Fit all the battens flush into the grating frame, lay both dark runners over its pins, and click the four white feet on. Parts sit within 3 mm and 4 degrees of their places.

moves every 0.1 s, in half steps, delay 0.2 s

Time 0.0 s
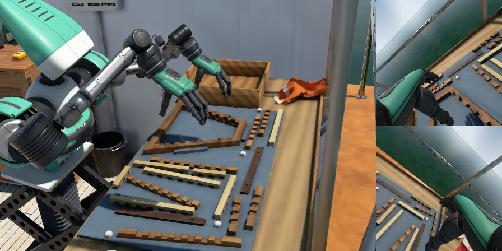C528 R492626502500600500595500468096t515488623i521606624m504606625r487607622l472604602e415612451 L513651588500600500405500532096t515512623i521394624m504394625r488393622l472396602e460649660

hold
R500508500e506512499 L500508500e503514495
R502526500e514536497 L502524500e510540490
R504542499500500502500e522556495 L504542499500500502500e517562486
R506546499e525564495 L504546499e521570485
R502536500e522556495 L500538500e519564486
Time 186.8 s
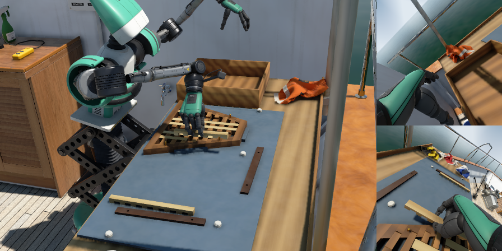C528 R507682585516599495470500405000t514533625i521561626m506534576r487562622l481533563e440621562 L549642752500600501405500532096t515512623i521394624m504394625r488393622l472396602e472651788

R504498607e546454574
R488498607500502498500e537454576
R480496608500502498500e530452582
R478498607502500498500e523458581
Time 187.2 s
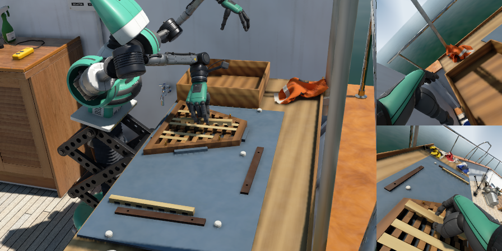C528 R509683608518598494469500405000t514533625i521561626m506534576r487562622l481533563e451611578 L550642752500600501405500532096t515512623i521394624m504394625r488393622l472396602e472651788

R478498601e510446596
R480502588502500500500e493436614
R486514558e488450597
R491528526500500500500e492476561
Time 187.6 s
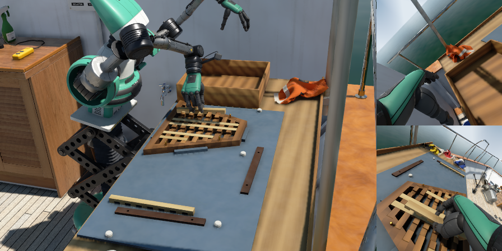C528 R504683630519598494469501405000t514533625i521561626m506534576r487562622l481533563e453599600 L550642752500600501405500532096t515512623i521394624m504394625r488393622l472396602e472651788

R497520507e498492527
Re499498506
hold
hold
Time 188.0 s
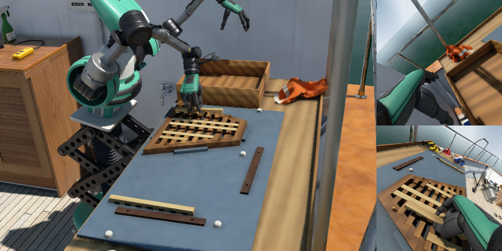C528 R503687633520598494469500405000t514533625i521561626m506534576r487562622l481533563e452596608 L550642752500600501405500532096t515512623i521394624m504394625r488393622l472396602e472651788

R500504500
R500510498502498500500
R500512498502498502500
R498510498500498502500
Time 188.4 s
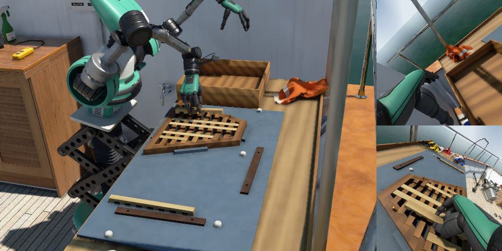C528 R503688633520598495469501405000t514533625i521561626m506534576r487562622l481533563e453597608 L549642752500600501405500532096t515512623i521394624m504394625r488393622l472396602e472651788

R498508500500498500500
R498506500
R500506500
R500506500e500498508
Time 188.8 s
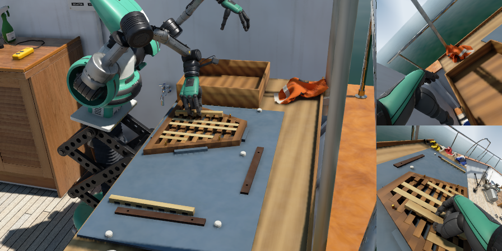C528 R503690633519598495470501405000t514533625i521561626m506534576r487562622l481533563e453598608 L550642752500600501405500532096t515512623i521394624m504394625r488393622l472396602e472651788

R500504500e500498510
R500504500e499498506
R500504500e501500504
R500504500e501500504
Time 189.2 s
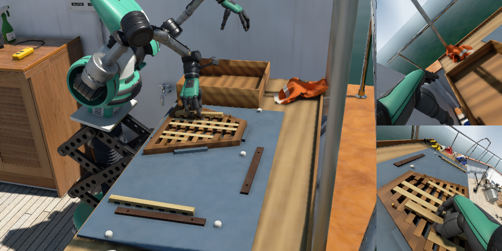C528 R503691633519598495470501405000t514533625i521561626m506534576r487562622l481533563e454597609 L550642752500600501405500532096t515512623i521394624m504394625r488393622l472396602e472651788

Re501500504
hold
hold
Rt501493500i500510500r500509500
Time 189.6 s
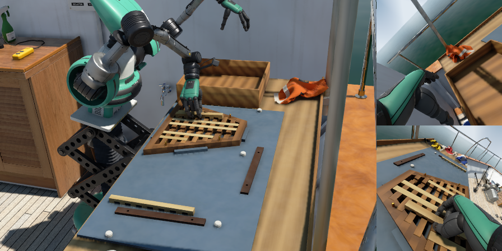C528 R503692633519598495470501405000t514533625i521561626m506534576r487562622l481533563e454597610 L550642752500600501405500532096t515512623i521394624m504394625r488393622l472396602e472651788

Rt501490499i499510499r500513500
Rt502487499i499510499
Rt500498500i500503500r500501500
Rt500505501i501499501r500496500
Rt499507501i501497501r500495500
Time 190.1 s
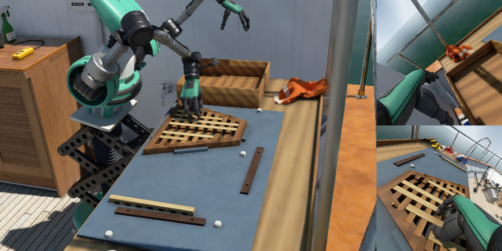C528 R503692633519598495470501405016t516522624i520572625m506534576r487574622l481533563e454597610 L550642752500600501405500532096t515512623i521394624m504394625r488393622l472396602e472651788

Rt500505500
Ri500498500
hold
hold
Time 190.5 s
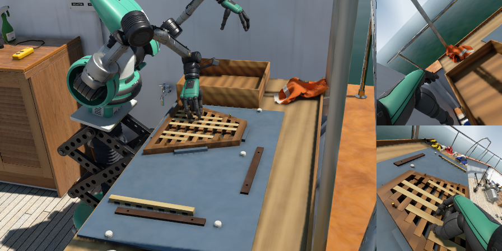C528 R503692633519598495470501405007t515530624i521569626m506534576r487569622l481533563e454597610 L550642752500600501405500532096t515512623i521394624m504394625r488393622l472396602e472651788

R498484500e499502486
R497470495e495502468
R491470465e489506439
R482478434500500502500e481512412
R473490412e469514400
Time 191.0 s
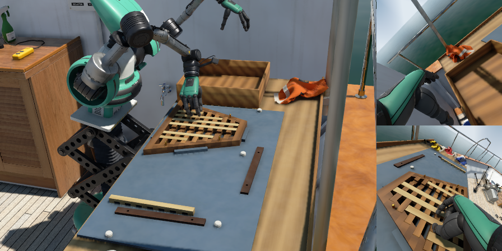C528 R502688632519598495470501404006t515530624i521568626m506534576r487569622l481533563e452598603 L550642752500600501405500532096t515512623i521394624m504394625r488393622l472396602e472651788

R471498400500498502500e454506409
R470500396e446514409
R470498396500500502500e443528404
R468502396e440546400
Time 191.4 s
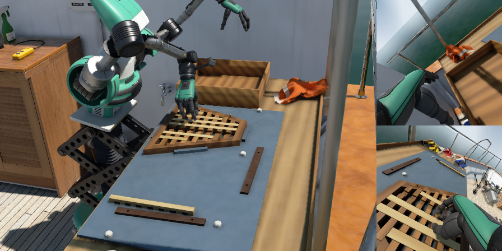C528 R497686612518598496471502404006t515530624i521568626m506534576r487569622l481533563e443600582 L550642752500600501405500532096t515512623i521394624m504394625r488393622l472396602e472651788

R470502396498500502500e435554405
R468502396498498502500e427560415 Le505506497
R468500398e420568423
R470500398498500502500e418572433
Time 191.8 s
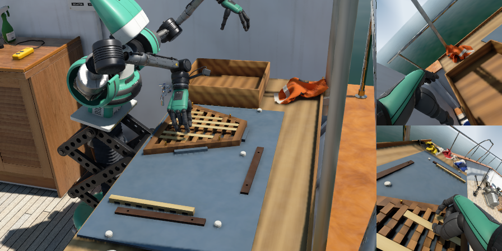C528 R491686590517598497472502404006t515530624i521568626m506534576r487569622l481533563e428612561 L550642752500600501405500532096t515512623i521394624m504394625r488393622l472396602e472651788

R470500396e417574446
R468500396e413576457
R468500396498500502500e418572470
R470500396e422570480
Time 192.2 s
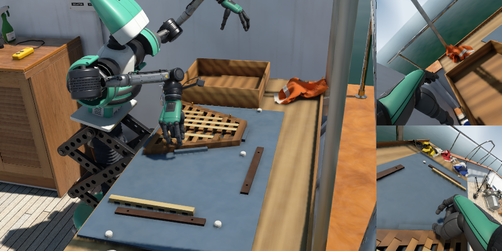C528 R484686567516599497472502404006t515530624i521568626m506534576r487569622l481533563e410628549 L550642752500600500405500532096t515512623i521394624m504394625r488393622l472396602e472651788

R472500396e430562490
R470500396e436556495
R468498396500500502500
R468498396
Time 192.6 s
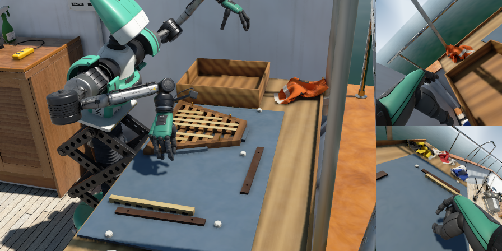C528 R478686545515599497472501404006t515530624i521568626m506534576r487569622l481533563e394642546 L550642752500600501405500532096t515512623i521394624m504394625r488393622l472396602e473651788

R470500396498498500500
R470500396
R472500396498500500500
R473504403
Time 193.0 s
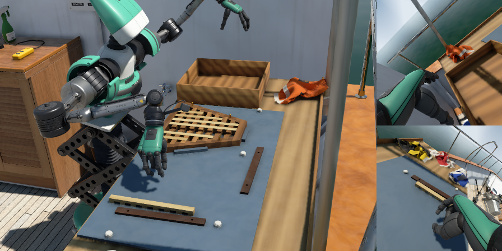C528 R471686522514599498473502404006t515530624i521568626m506534576r487569622l481533563e384650547 L549642752500600501405500532096t515512623i521394624m504394625r488393622l472396602e473651788

R476508417498500500500
R486520446
R495528475
R498520492
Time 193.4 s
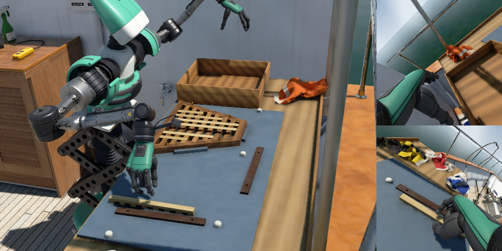C528 R465688503514599498473501404006t515530624i521568626m506534576r487569622l481533563e382652548 L549642752500600501405500532096t515512623i521394624m504394625r488393622l472396602e473651788

R502506498500500500500
R502500500
hold
hold
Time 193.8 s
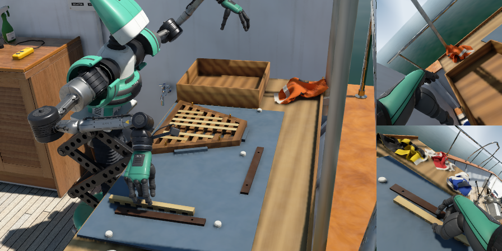C528 R465691501514599497473501404006t515530624i521568626m506534576r487569622l481533563e382652548 L549642752500600501405500532096t515512623i521394624m504394625r488393622l472396602e473651788

R500508500498500500500
R502518500498498498500
R500524498
R500522498
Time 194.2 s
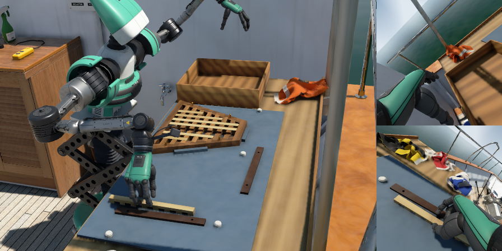C528 R465693501514599497474500403006t515530624i521568626m506534576r487569622l481533563e381653548 L549642752500600501405500532096t515512623i521394624m504394625r488393622l472396602e473651788

R500512500
hold
Rr500501499
hold
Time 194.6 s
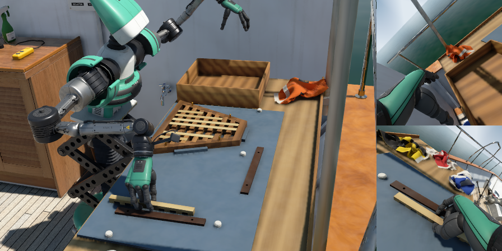C528 R465697501514599497474500403006t515530624i521568626m506534576r487569621l481533563e381653548 L549642752500600501405500532096t515512623i521394624m504394625r488393622l472396602e473651788

Rt500503500i500494500r500493500
Ri500492500
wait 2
Rt499502500i500496499r500499500
Rt499504500i500494498
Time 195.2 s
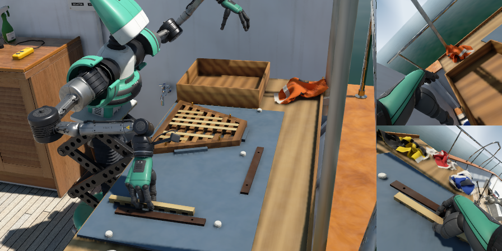C528 R465697501514599497474500403002t516531625i521562626m506534576r487562622l481533563e381653548 L549642752500600501405500532096t515512623i521394624m504394625r488393622l472396602e473651788

Rt498505499i500493497
Rt499506498
Rt499508497i500494497
Rt500509497i500495498
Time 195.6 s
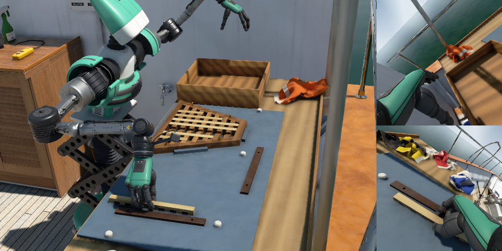C528 R465696501514599497474500403001t514531625i521560625m506534576r487562622l481533563e381653548 L549642752500600501405500532096t515512623i521394624m504394625r488393622l472396602e473651788

hold
hold
R500482500
R500464500
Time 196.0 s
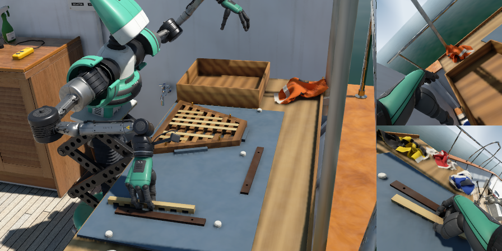C528 R465697501514599497474500403000t514532624i521561625m506534576r487563622l481533563e381653548 L549642752500600501405500532096t515512623i521394624m504394625r488393622l472396602e473651788

R500454500
R501454504
R509456523
R518462545500502500500
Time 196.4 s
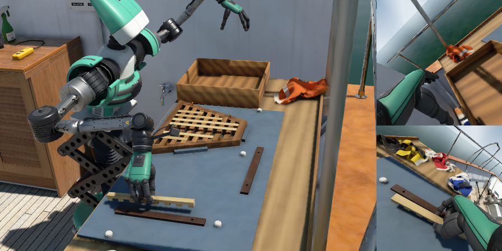C528 R465689501514599497474500403000t514532624i521561625m506534576r487563622l481533563e382652548 L549642752500600501405500532096t515512623i521394624m504394625r488393622l472396602e473651788

R527476572
R535490591500502500500
R538498600500502498500
R540500600
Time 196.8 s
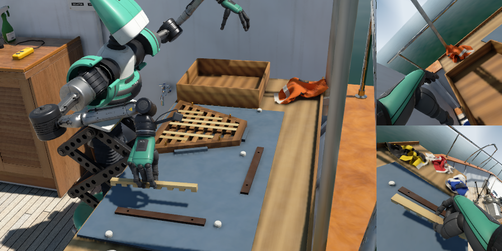C528 R470683513515599496473500404000t514532624i521561625m506534576r487563622l481533563e385649547 L549642752500600501405500532096t515512623i521394624m504394625r488393622l472396602e473651788

R540500600
R538498600502502500500e554462497
R538498600e561456499 Le502502500
R538498600502502498500e566456502
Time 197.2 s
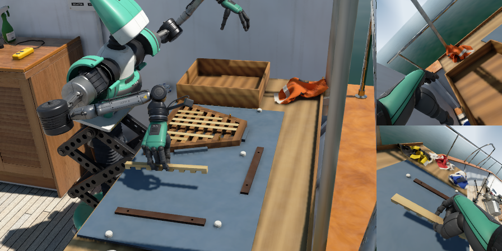C528 R478683535515599496472500404000t514532624i521561625m506534576r487563622l481533563e395643546 L549642752500600501405500532096t515512623i521394624m504394625r488393622l472396602e472651788

R539500600e573460507
R540498600502502498500e581460514
R538500600e586462521
R540498600e585460527
